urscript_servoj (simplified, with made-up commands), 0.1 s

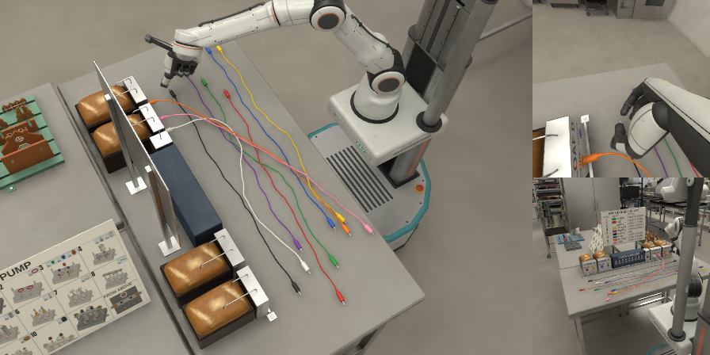R joints 26 34 78 -48 68 106, 672 -394 70, 45 0 -90, -58 -76 -29, 10, tips 24 44 154, 25 89 157, 9 62 105, -14 57 94, -31 55 85. Torso joints 414. Base. Camera 1070 840 1583, -29 -42 -86, -86 51 4
servoj([0.4604, 0.5924, 1.3686, -0.8306, 1.1851, 1.8445])
rq_move(236)
set_thumb([0.024, 0.044, 0.154])
set_index([0.025, 0.089, 0.157])
set_middle([0.009, 0.062, 0.105])
set_ring([-0.014, 0.057, 0.094])
set_little([-0.031, 0.055, 0.085])
set_torso([0.414])
set_base([0.000, 0.000, 0.0000])

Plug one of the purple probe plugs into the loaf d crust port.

servoj([0.4402, 0.6434, 1.3052, -0.9387, 1.3381, 1.9515])
set_index([0.024, 0.089, 0.157])
set_little([-0.030, 0.055, 0.084])
set_base([0.000, 0.000, 0.0003])
